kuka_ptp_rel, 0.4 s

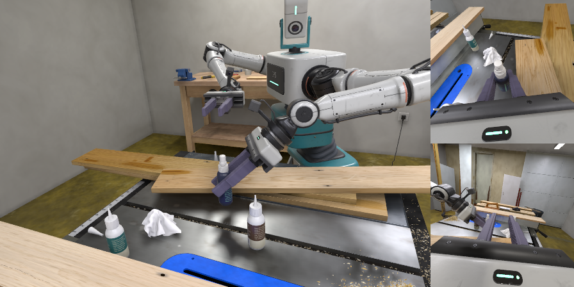R joints 109 2 -111 107 -21 -39 -49, 420 281 213, 38 93 0, 93 -38 0, 36. L joints 64 115 -71 127 -96 30 15, 439 465 77, 76 -7 -64, -9 -100 0, 33. Torso joints 325. Camera 491 1056 424, -8 -93 -37, -99 12 -8

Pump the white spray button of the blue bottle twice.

L: PTP_REL {A1 4.46, A2 -3.64, A3 7.80, A4 0.48, A5 12.48, A6 10.35, A7 -10.48}
L: GRIP(22.6)
